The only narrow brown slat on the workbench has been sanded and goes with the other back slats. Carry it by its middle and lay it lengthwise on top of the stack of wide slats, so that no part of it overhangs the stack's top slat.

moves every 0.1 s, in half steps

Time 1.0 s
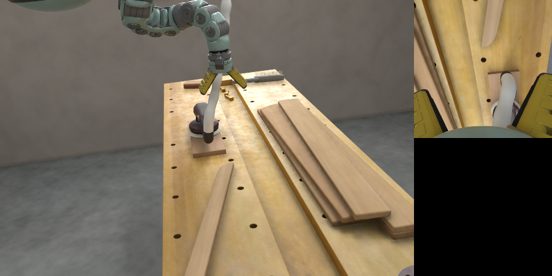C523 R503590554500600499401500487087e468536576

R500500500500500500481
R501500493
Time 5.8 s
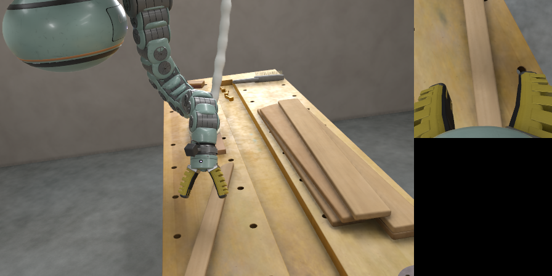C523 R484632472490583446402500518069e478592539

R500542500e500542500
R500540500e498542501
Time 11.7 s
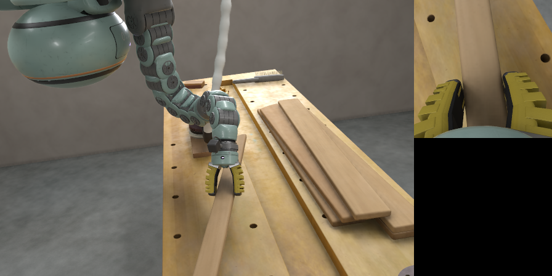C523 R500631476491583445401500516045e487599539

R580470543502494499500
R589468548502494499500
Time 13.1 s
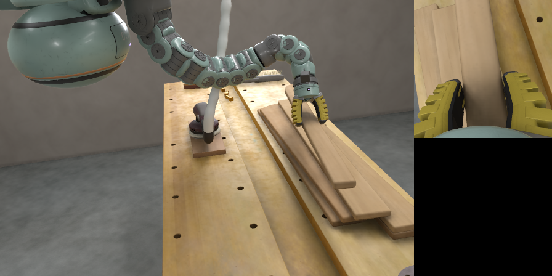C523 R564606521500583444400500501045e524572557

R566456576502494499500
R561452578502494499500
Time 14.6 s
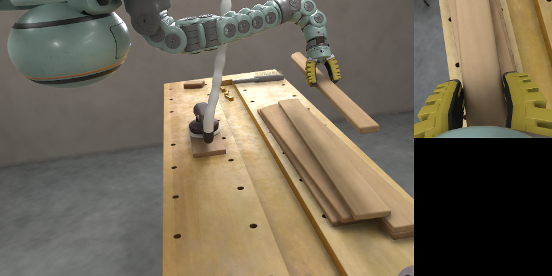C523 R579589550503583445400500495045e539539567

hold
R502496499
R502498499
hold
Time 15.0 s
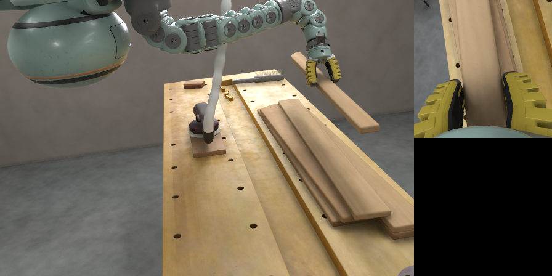C523 R579589550503583445400500495045e539539567

hold
R500500500
R500508500
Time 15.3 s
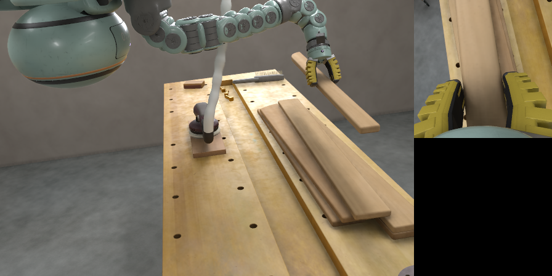C523 R579589550503583445400500494045e539539567

R500520500e498520501
R501532502e500534500
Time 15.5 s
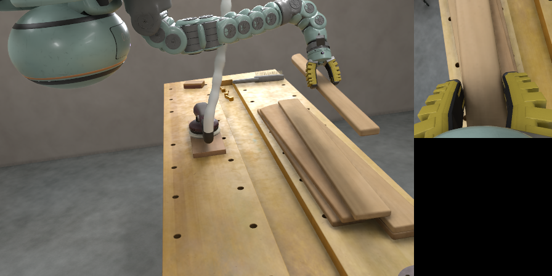C523 R579592550503583445400500494045e539541567

R500542500e500544500
R502548499e500548500
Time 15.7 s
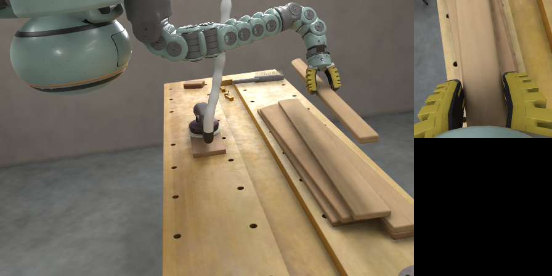C523 R579597550503583445400500494045e539546567

R500550500e498548501
R501548502e498548501
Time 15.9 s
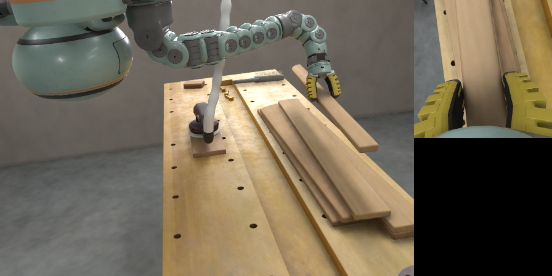C523 R579603550503583445400500495045e539552567

R501542502e500544500
R500542500e499544498
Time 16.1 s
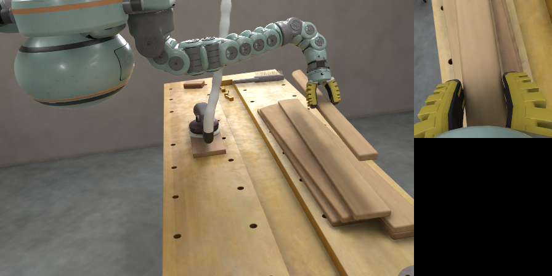C523 R579608550503583445400500494045e539557567

R500542500e499542498
R502540499e500544500
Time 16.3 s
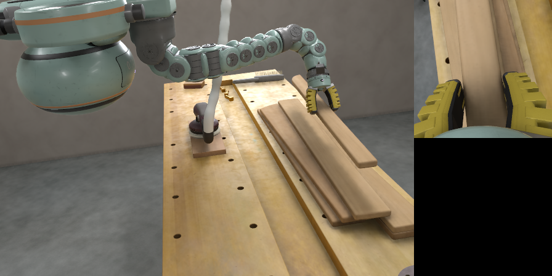C523 R579613550503583445400500494045e539562567

R503540501e501544502
R501542502e500544500
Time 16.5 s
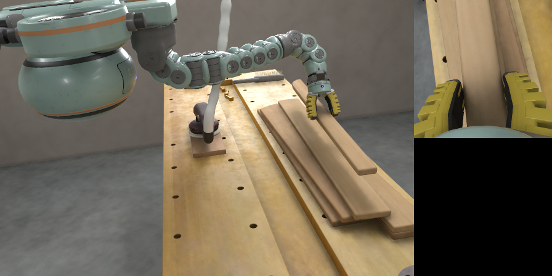C523 R579617550503583445400500495045e539567567

R500542500e498544501
R500540500e499540498
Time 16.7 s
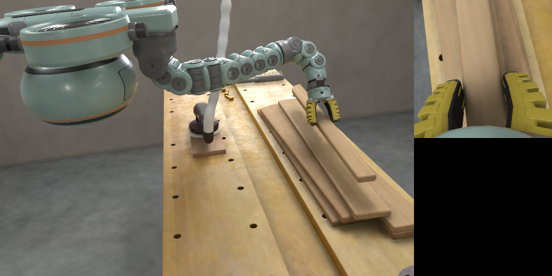C523 R579622550503583445400500494045e539572567

R502538499e500540500
R503534501e500536500
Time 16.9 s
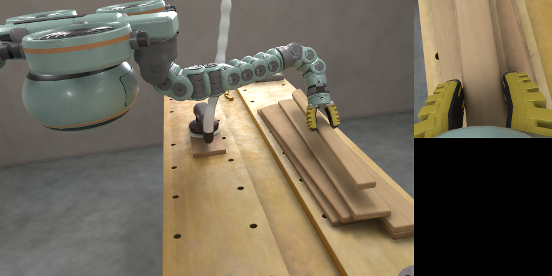C523 R579627550503583445400500495045e539576567

R501532502e500536500
R501526502e498532501
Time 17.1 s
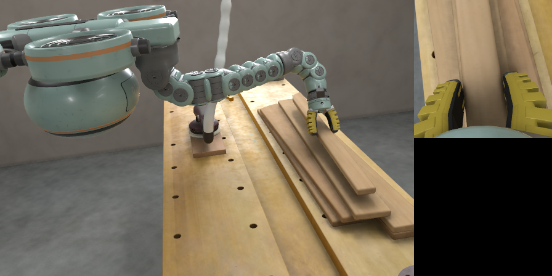C523 R579631550503583445400500495045e539580567

R500516500e499522498
R502502499e501508497
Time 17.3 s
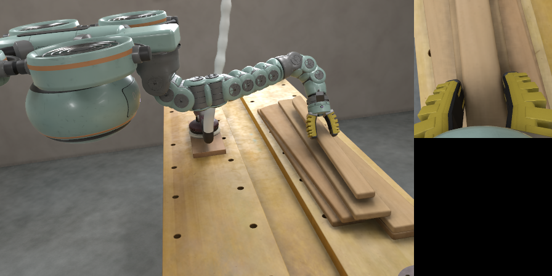C523 R579633550503583445400500494045e539583567

hold
hold
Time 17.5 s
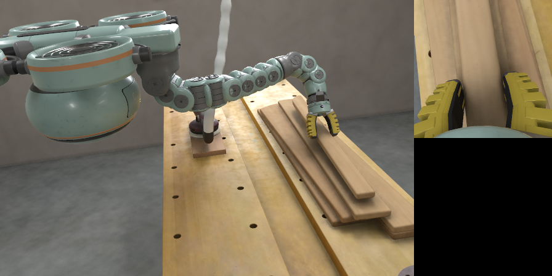C523 R579633550503583445400500495045e539583567

hold
hold
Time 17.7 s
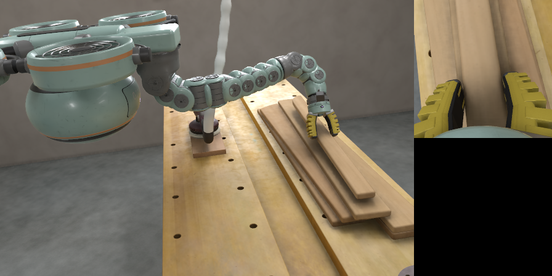C523 R579633550503583445400500494045e539583567

R503508501498500501500
R503518501e505496507
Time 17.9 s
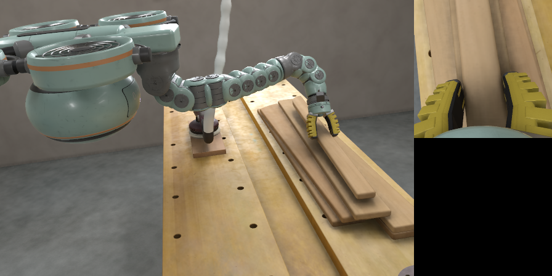C523 R579634550503583445400500495045e539583567

R502524504497498499500
R503522503
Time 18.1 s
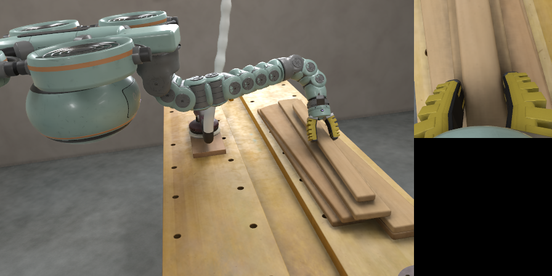C523 R579637550503582443400500494045e540584568

R503516503
R503510501500500500500
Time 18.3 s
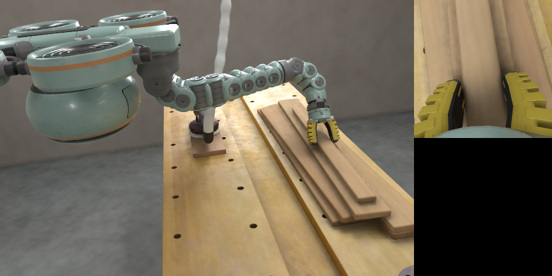C523 R579639550504582443400500494045e540585569

hold
hold
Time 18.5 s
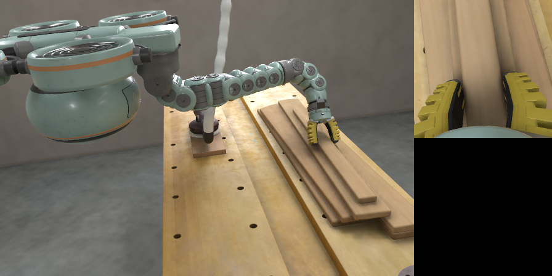C523 R580639550504582443400500494045e540585569

hold
R500504500500500500520
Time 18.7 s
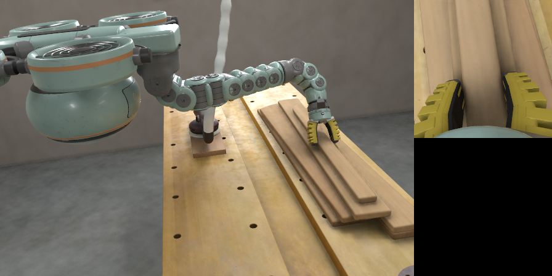C523 R580639550504582443400500494045e540585569

hold
hold
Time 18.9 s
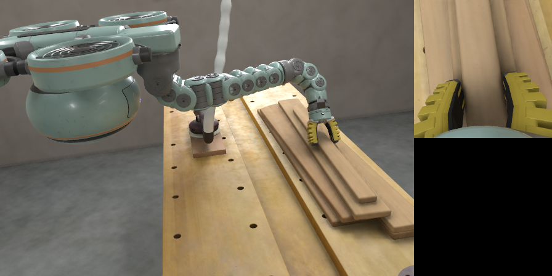C523 R580639550504582443400500494047e540586569

hold
hold
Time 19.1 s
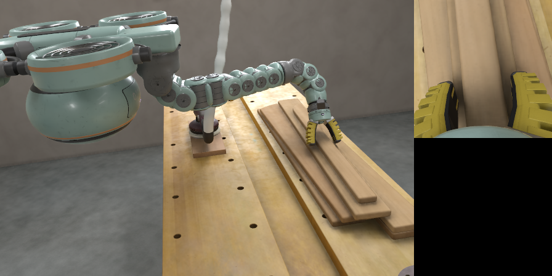C523 R580640550504582443400500494062e540586569

hold
hold
